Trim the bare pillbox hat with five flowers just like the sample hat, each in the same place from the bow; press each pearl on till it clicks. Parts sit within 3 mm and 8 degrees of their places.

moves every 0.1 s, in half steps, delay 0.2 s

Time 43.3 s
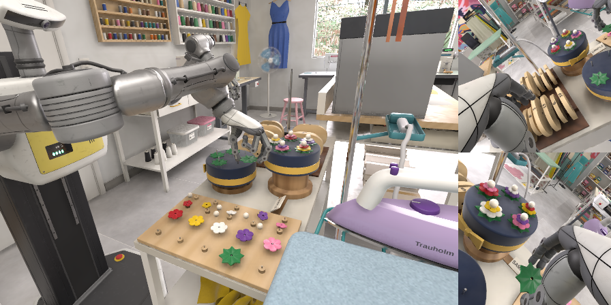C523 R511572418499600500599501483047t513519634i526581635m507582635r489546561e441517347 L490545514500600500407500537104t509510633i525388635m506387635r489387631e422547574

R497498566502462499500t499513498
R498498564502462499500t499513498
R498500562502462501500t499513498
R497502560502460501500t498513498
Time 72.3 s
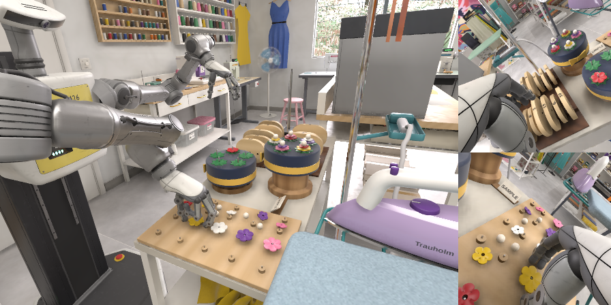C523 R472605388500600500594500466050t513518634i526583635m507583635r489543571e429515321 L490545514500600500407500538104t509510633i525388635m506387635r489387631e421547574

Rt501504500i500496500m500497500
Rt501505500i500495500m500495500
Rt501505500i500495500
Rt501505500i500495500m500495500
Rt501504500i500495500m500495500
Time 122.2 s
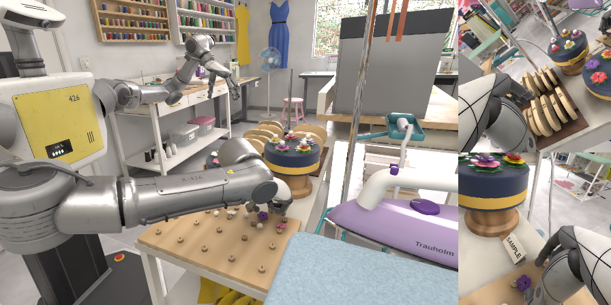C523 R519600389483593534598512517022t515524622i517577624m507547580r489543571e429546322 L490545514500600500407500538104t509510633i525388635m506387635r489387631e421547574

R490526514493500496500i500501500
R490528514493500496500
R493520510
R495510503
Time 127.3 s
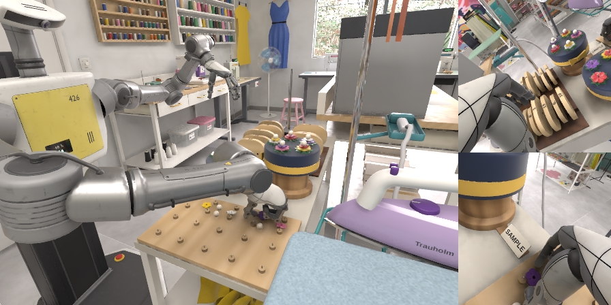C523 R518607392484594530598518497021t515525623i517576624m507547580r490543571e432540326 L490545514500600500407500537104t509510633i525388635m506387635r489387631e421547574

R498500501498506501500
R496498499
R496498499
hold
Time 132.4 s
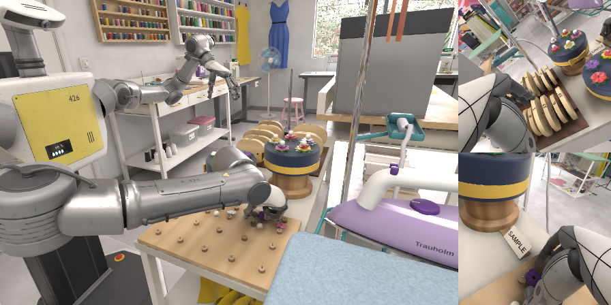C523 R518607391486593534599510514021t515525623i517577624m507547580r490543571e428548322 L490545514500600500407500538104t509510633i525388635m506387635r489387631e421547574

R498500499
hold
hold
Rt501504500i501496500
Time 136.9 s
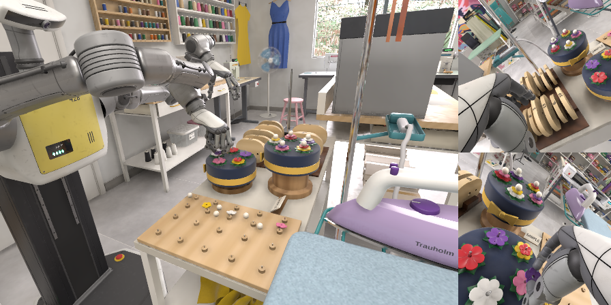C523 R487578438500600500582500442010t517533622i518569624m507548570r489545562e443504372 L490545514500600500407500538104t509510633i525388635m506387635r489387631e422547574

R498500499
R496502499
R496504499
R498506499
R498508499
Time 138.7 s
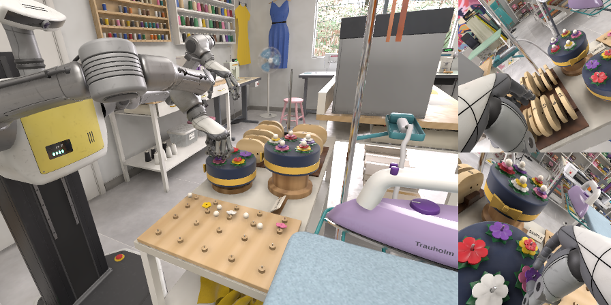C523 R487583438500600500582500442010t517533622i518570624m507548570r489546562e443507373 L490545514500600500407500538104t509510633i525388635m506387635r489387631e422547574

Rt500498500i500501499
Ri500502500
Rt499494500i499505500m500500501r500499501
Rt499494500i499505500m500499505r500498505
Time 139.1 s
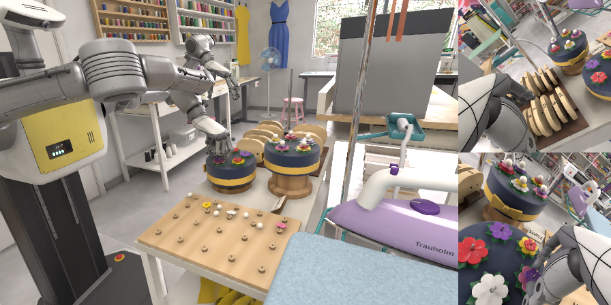C523 R487583438500600500582500442012t516531622i518571624m507548570r489546562e443507373 L490545514500600500407500538104t509510633i525388635m506387635r489387631e422547574

Rt499495500i499504500m500499507r500499506
Rm500500507r500499506
Rm500500505r501499505
Rm500500503
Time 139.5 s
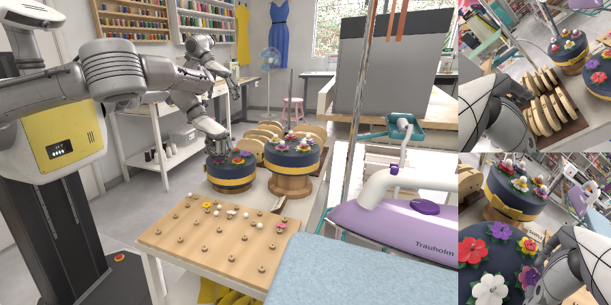C523 R487583438500600500582500442020t516525622i517576624m507547577r489544568e443507373 L490545514500600500407500537104t509510633i525388635m506387635r489387631e422547574

R496494499m500500502
R496484499r500500501
R499480496498496501500
R502480486495490503500
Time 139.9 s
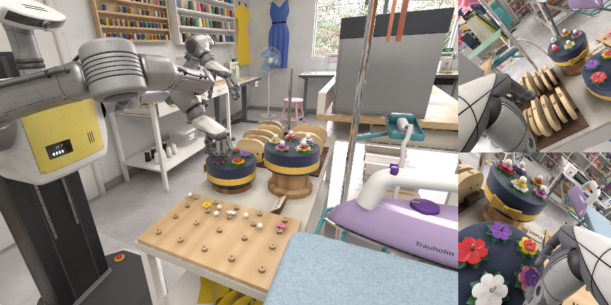C523 R487582438500600500582500442021t515525622i517576624m507547580r490543571e443506373 L490545514500600500407500538104t509510633i525388635m506387635r489387631e422547574

R507488471491484503500
R510494451488478505500
R512504437486474506500
R516510425483472508500
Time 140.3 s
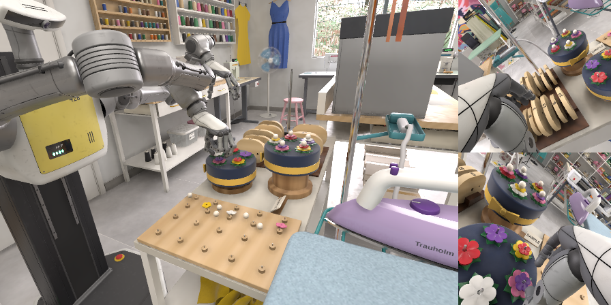C523 R489579433498600494587499451021t515525622i517576624m507547580r489543571e442503368 L490545515500600500407500538104t509510633i525388635m506387635r489387631e422547574

R517520420483472509500
R520526418485472510500
R520534418485472510500
R519542420484472512500
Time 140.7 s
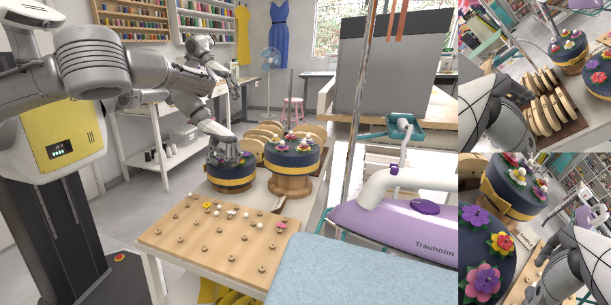C523 R493583417494598481595500470021t515525622i517576624m507547580r489543571e441503357 L490545514500600500407500538104t509510633i525388635m506387635r489387631e422547574

R515550429486474513500
R512556445488476511500
R506552464491482508500
R501542484494490505500
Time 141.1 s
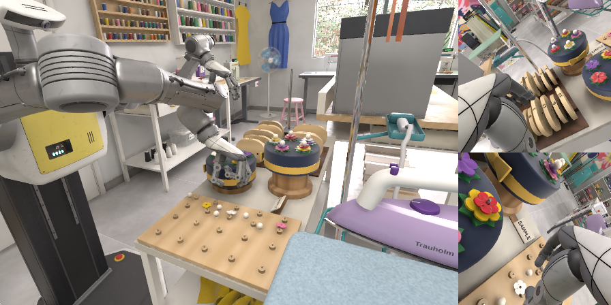C523 R497593402490595470599506488021t515525622i517576624m507547580r489543571e440508348 L490545514500600500407500538104t509510633i525388635m506387635r489387631e422547574

R500528494496494501500
R499516498
R498506499
hold
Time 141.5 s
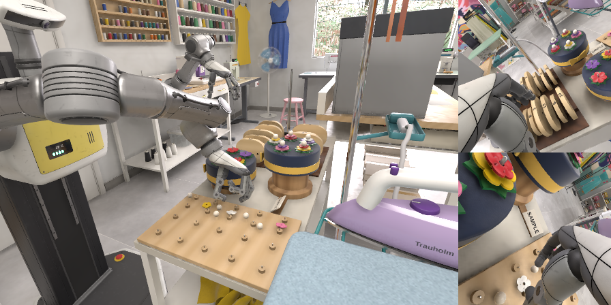C523 R497600400490593466599508493021t515525622i517576624m507547580r489543571e441512348 L490545515500600500407500537104t509510633i525388635m506387635r489387631e422547574

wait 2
R497502497502502501500
R495508494
R493522489503502503500
R491532487503502503500
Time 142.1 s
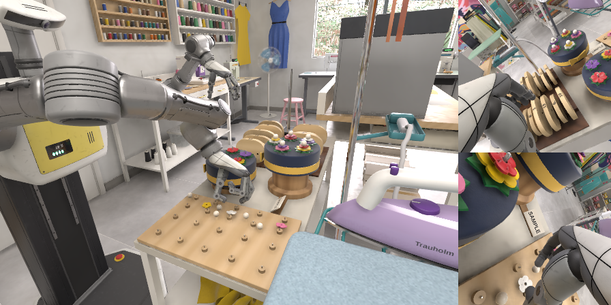C523 R497601400490594467599508493021t515525622i517576624m507547580r489543571e441513348 L490545514500600500407500538104t509510633i525388635m506387635r489387631e422547574

R493528488504502501500
R496516493
R497506495
R497502497
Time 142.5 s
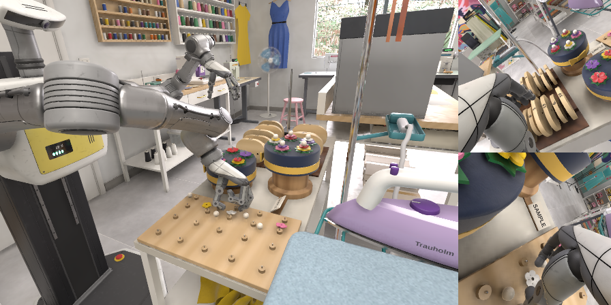C523 R496607398488594469599510492021t515525622i517576624m507547580r489543571e441516346 L490545514500600500407500538104t509510633i525388635m506387635r489387631e422547574

hold
hold
hold
Rt501504500i501496500
Rt501505500i501495500
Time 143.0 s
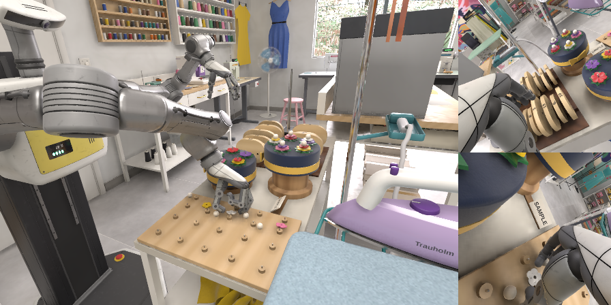C523 R496608397488594469599510492021t515525622i517576624m507547580r489543571e441516346 L490545514500600500407500537104t509510633i525388635m506387635r489387631e422547574

Rt501505500i501495500
Rt501505500i500495500
Rt501505500i500495500
Rt501505500i500495500
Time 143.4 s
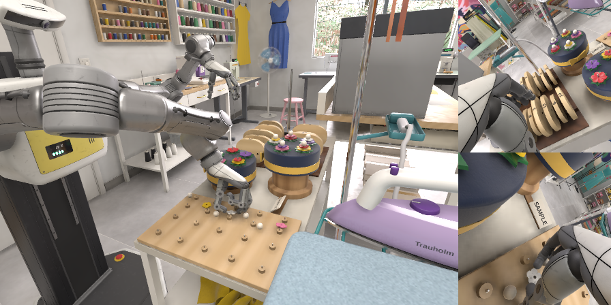C523 R496608397488594469599510492012t516530622i518571624m507547580r489543571e441516346 L490545514500600500407500537104t509510633i525388635m506387635r489387631e422547574

Rt500502499i500498499
Rt500505498i501495497m500500497r500500497
R498498499t500505498
R498494501t501506498i501495498m500500496r500500497
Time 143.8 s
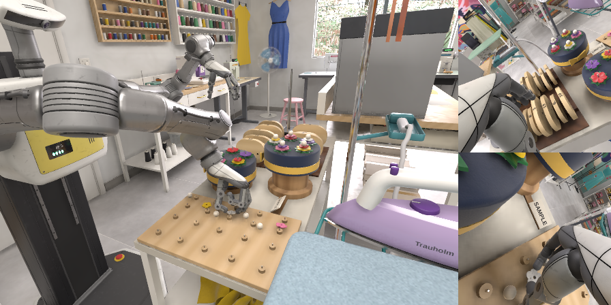C523 R496607397488594469599510492010t517532622i518569623m507547579r489543571e441516346 L490545514500600500407500537104t509510633i525388635m506387635r489387631e422547574

R499488502m500500497r500500497
R499484504t500506498m500500497r500500497
R499486502t500506498m500500497r500500497
R499492502t500506498m500500497r500501497
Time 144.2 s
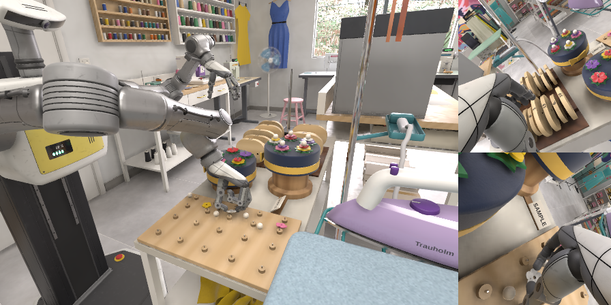C523 R496606398488594469599510492010t517532622i518568623m507547575r489543566e441515346 L490545514500600500407500538104t509510633i525388635m506387635r489387631e422547574

hold
Rt500506498m500500497r500501498
hold
R496492499t500506498i500496499m500501498r500501499
R496482499500498500500
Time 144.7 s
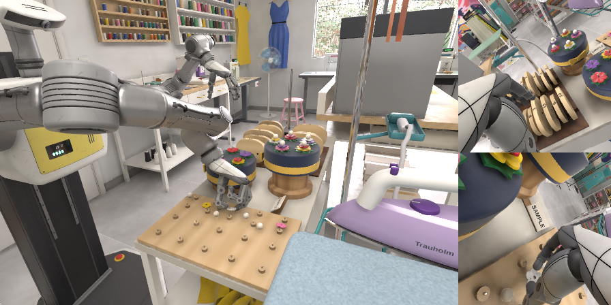C523 R496605398488594469599510492010t517532622i518568623m507547571r489544563e441515346 L490545514500600500407500538104t509510633i525388635m506387635r489387631e422547574

R499468504502494501500
R500454513506490502500
R506442529510486503500
R512434545512480501500
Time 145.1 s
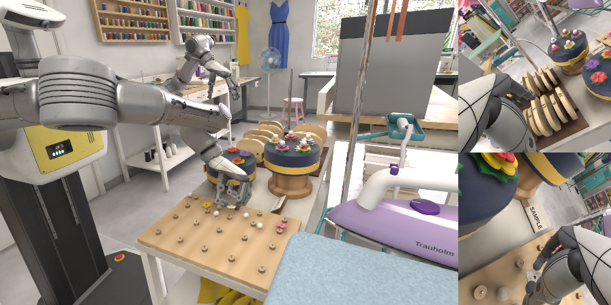C523 R496601399489594469599510495010t517532622i518569623m507548569r489545562e440512345 L490545514500600500407500538104t509510633i525388635m506387635r489387631e422547574

R515434561514476502500
R517438570516474503500
R519446577516474501500
R519452578516472501500
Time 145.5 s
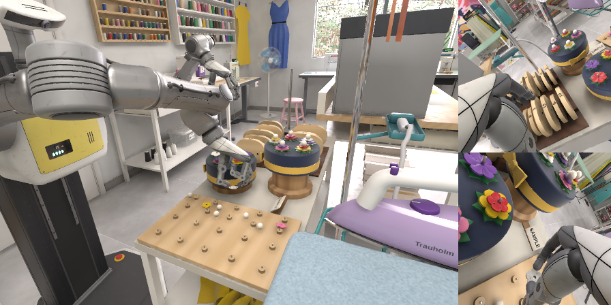C523 R499588409491597476599512510010t517532622i518569623m507548569r489545562e439508346 L490545514500600500407500537104t509510633i525388635m506387635r489387631e422547574

R519458583517472499500
R521464585517472499500
R521470585516472496500
R521476585516470496500
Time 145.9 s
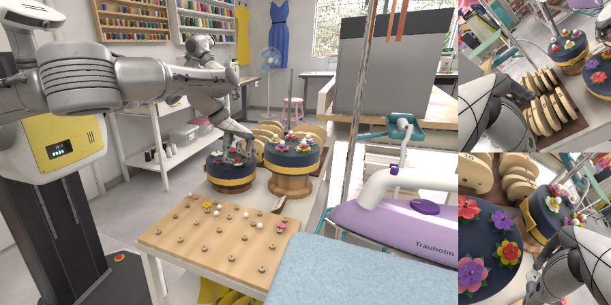C523 R504579426494599485595511530010t517532622i518569623m507548569r489545562e441509352 L490545514500600500407500537104t509510633i525388635m506387635r489387631e422547574

R520484581516470496500
R517496570516472496500
R511506549514476496500
R506514529512482495500
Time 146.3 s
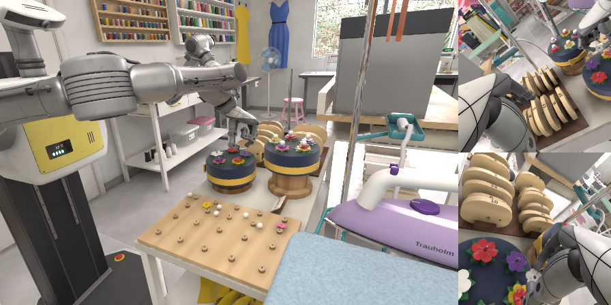C523 R509575446497600495585505552010t517532622i518569623m507548569r489545562e444515360 L490545515500600500407500537104t509510633i525388635m506387635r489387631e422547574

R500516513507488496500
R497514503
R496508501
hold
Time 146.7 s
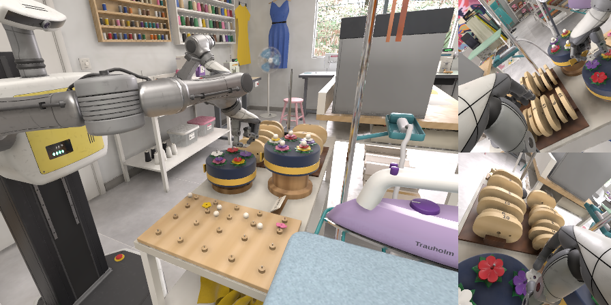C523 R510577450500600500580500560010t517532622i518569623m507548569r489545562e444521361 L490545514500600500407500538104t509510633i525388635m506387635r489387631e422547574

R498500499
hold
hold
R496498499
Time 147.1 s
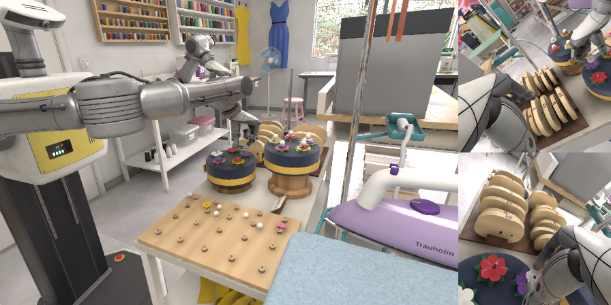C523 R510579450500600500580500560010t517532622i518569623m507548569r489545562e444521361 L490545514500600500407500537104t509510633i525388635m506387635r489387631e422547574

R496500499
R496504499
R496506499
R496508499
R496508499
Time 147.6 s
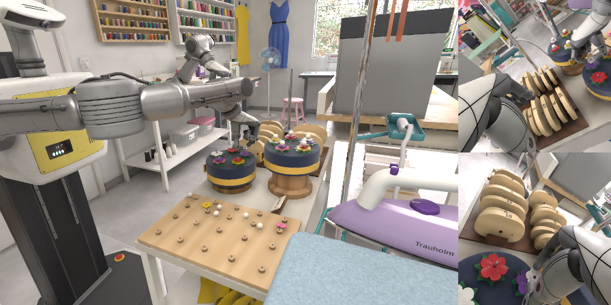C523 R510580450500600500580500560010t517532622i518569623m507548569r489545562e444522361 L490545514500600500407500537104t509510633i525388635m506387635r489387631e422547574

R496508499
R498506499
R498508499
R498508499
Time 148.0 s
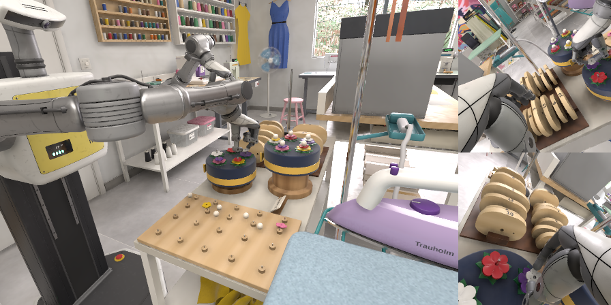C523 R510582450500600500580500560010t517532622i518569623m507548569r489545562e444523361 L490545514500600500407500538104t509510633i525388635m506387635r489387631e422547574

R496506499
hold
hold
Rt500506499i501495499
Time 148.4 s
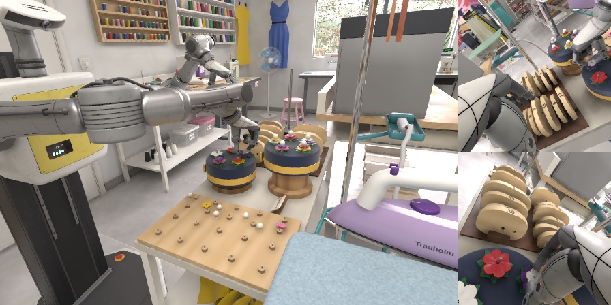C523 R510583450500600500580500560010t517532622i518569623m507548569r489545562e445524361 L490545514500600500407500538104t509510633i525388635m506387635r489387631e422547574

Rt500506499
Rt500503499i501497499
Rt500500499i500500499
Rt500499500i500501500
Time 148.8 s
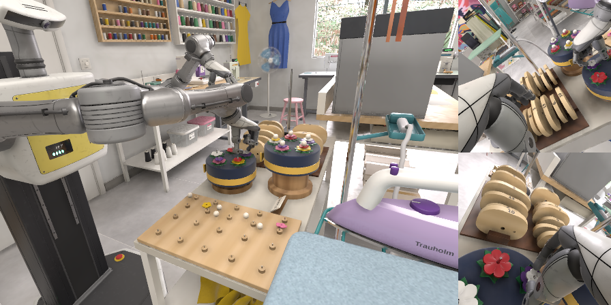C523 R510583450500600500580500560010t517533622i518569624m507548569r489545562e445524361 L490545514500600500407500538104t509510633i525388635m506387635r489387631e422547574

Rt500498500
Ri500502500
Rt499498500i499502500
Rt499495500i499505500m500500501
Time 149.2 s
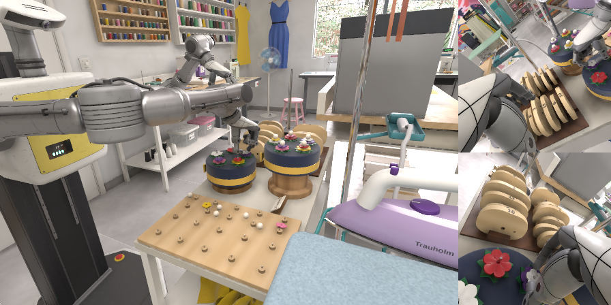C523 R510583450500600500580500560012t516531622i518570623m507548569r489545562e445524361 L490545514500600500407500537104t509510633i525388635m506387635r489387631e422547574

Rt499494500i499506500m500499505r500499504
Rm500499508r500499506
Rm500499508r500499506
Rr500499505
Rm500500503
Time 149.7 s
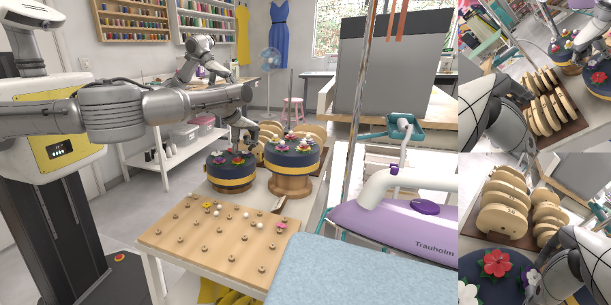C523 R510583450500600500580500560020t516525622i517576623m507547576r490544567e445524361 L490545514500600500407500537104t509510633i525388635m506387635r489387631e422547574

R499492498
R499482498r500500501
R498470493499506502500
R495460482497514503500
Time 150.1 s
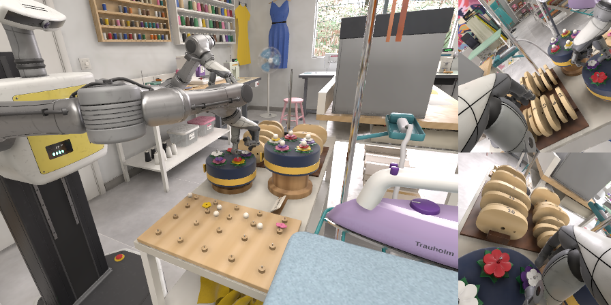C523 R510582450500600500580500560021t515525622i517577623m507547580r490543571e445523361 L490545514500600500407500537104t509510633i525388635m506387635r489387631e422547574

R497456462494522505500
R498462437493528504500
R502472415490532505500
R507484400488534507500
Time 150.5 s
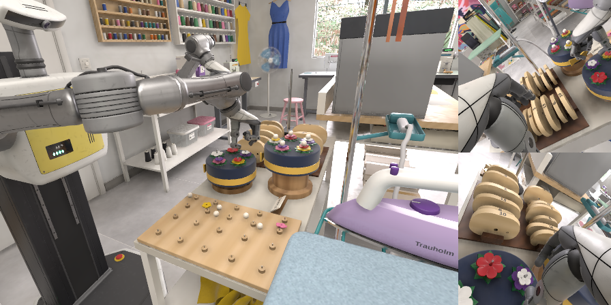C523 R510575445497600498586503550021t515525622i517577623m507547580r490543571e443515358 L490545515500600500407500538104t509510633i525388635m506387635r489387631e422547574

R513492391488536507500
R518504389488538507500
R525512388486538506500
R530520390486536506500
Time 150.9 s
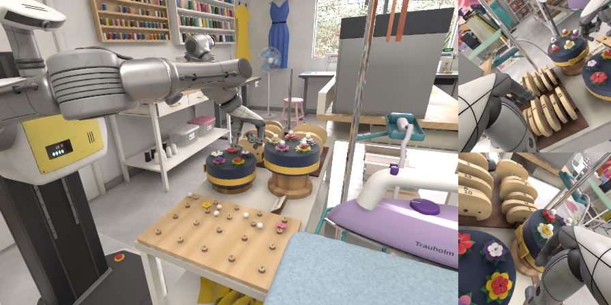C523 R513573421491599491597511524021t515525622i517577623m507547580r490543571e441509350 L490545514500600500407500538104t509510633i525388635m506387635r489387631e422547574

R537528394484536504500
R541538397485536502500
R544550407485536502500
R546562414483534501500
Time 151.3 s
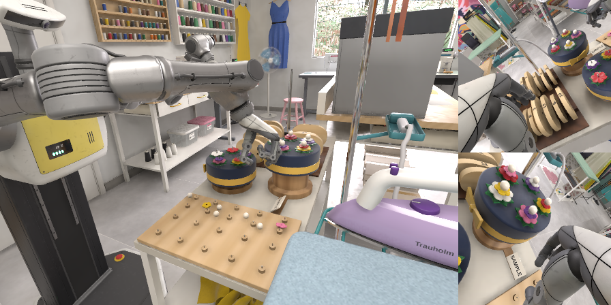C523 R519578402486598485599515501021t515525622i517577623m507547580r490543571e440510348 L490545514500600500407500537104t509510633i525388635m506387635r489387631e421547574

R542570429483530501500
R532570449485524500500
R518564468490518499500
R506550485492512498500
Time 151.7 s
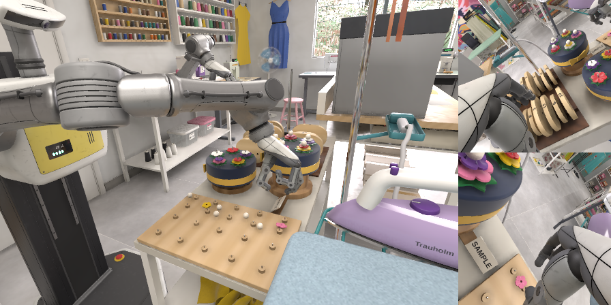C523 R528590386479596479596516476021t515525622i517577623m507547580r490543571e443519355 L490545514500600500407500537104t509510633i525388635m506387635r489387631e421547574

R502536494
R498520499499502498500
R498508499
hold
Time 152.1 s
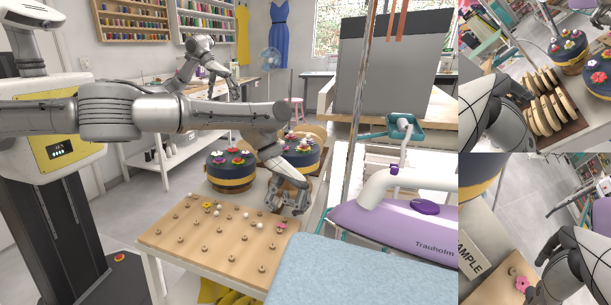C523 R531600383478595477594514469021t515525622i517577623m507547580r490543571e444525359 L490545514500600500407500537104t509510633i525388635m506387635r489387631e422547574

hold
hold
R494502498498500499500
R492510498498500501500
R489522495496500505500
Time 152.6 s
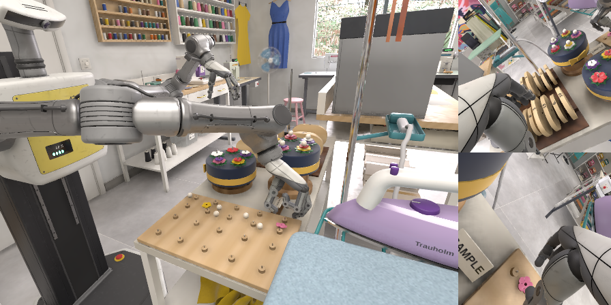C523 R531601383479595477594514468021t515525622i517577623m507547580r490543571e444525359 L490545514500600500407500537104t509510633i525388635m506387635r489387631e421547574

R488532492496500505500
R489528495
R491514495499500502500
R495504496
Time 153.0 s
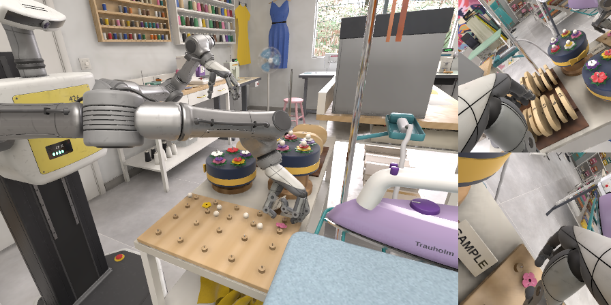C523 R529606382476594475593515468021t515525622i517577623m507547580r490543571e445528360 L490545514500600500407500537104t509510633i525388635m506387635r489387631e422547574

R495502496
hold
hold
hold
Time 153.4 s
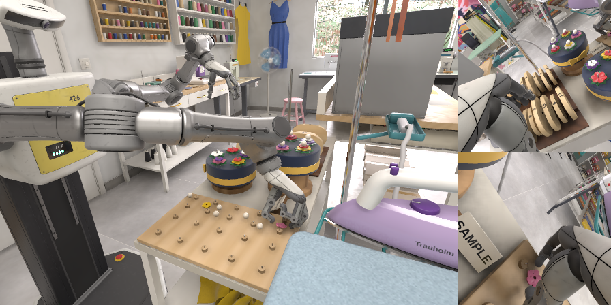C523 R528607381475594475593516468021t515525622i517577623m507547580r490543571e444529360 L490545514500600500407500538104t509510633i525388635m506387635r489387631e421547574

hold
Rt500502500i500499500
Rt501505500i501495500
hold
Rt501505500i501496500
Rt501505500i500496500
Ri500496500
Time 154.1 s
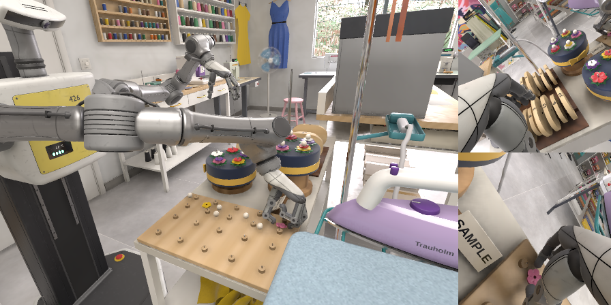C523 R528608381475594475593516468014t516529622i518572623m507547580r490543571e444529360 L490545514500600500407500538104t509510633i525388635m506387635r489387631e422547574

Rt501505500i500496500
R498498499t500502499i500499499
Rt500505498i500496498m500500497r500500497
Rt500505498
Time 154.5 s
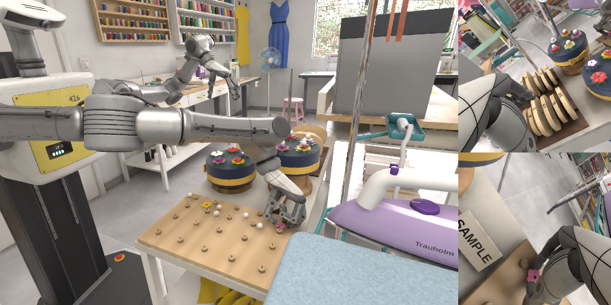C523 R528607381475594475593516468010t517532623i518570624m507547580r490543571e444529360 L490545514500600500407500537104t509510633i525388635m506387635r489387631e422547574

Ri501495499m500500496r500500497
R498494499t500504499i500497499m500500497r500500497
R498490501m500500497r500500497
R499486502t500503499m500500497r500501498
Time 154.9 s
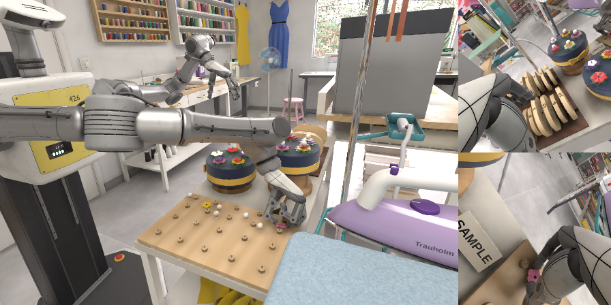C523 R528608381475594475593516468010t517532622i518570623m507547576r490543568e445529360 L490545514500600500407500538104t509510633i525388635m506387635r489387631e422547574

R501484502
R499488502
hold
hold
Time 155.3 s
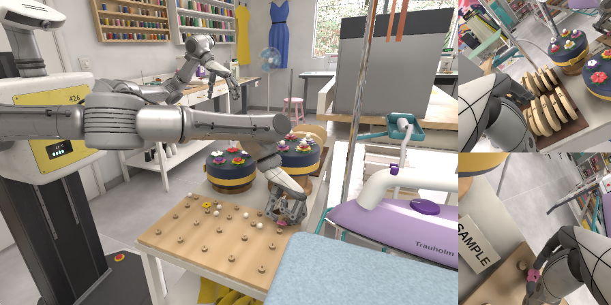C523 R529605382475594475593516468011t517532622i518570623m507547573r490544565e445528361 L490545514500600500407500537104t509510633i525388635m506387635r489387631e422547574

hold
R497502497
R495506496
R495508496
R495506496
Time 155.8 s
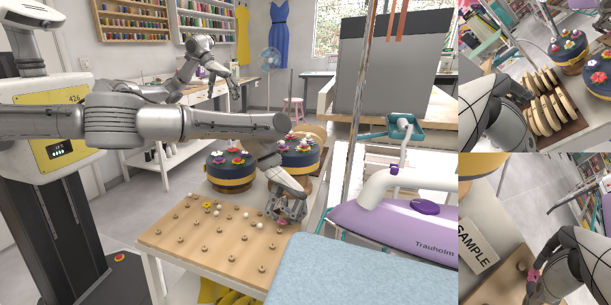C523 R529606382475594475593516468011t517532622i518570623m507547573r490544565e445528361 L490545514500600500407500538104t509510633i525388635m506387635r489387631e422547574

hold
hold
hold
Rt500502500i500499500
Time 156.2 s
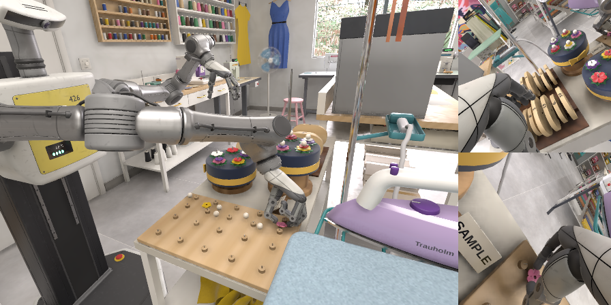C523 R529607381475594475593516468011t517532623i518570624m507547573r490544565e445529360 L490545514500600500407500537104t509510633i525388635m506387635r489387631e422547574

Rt500501500i500499500
Rt500499500i500501500
hold
Rt500498500i500502500
Rt500497500i500502500m500500501r500500501
Rt499494500i499506500m500500504r500499503
Ri499504500m500500505r500499504
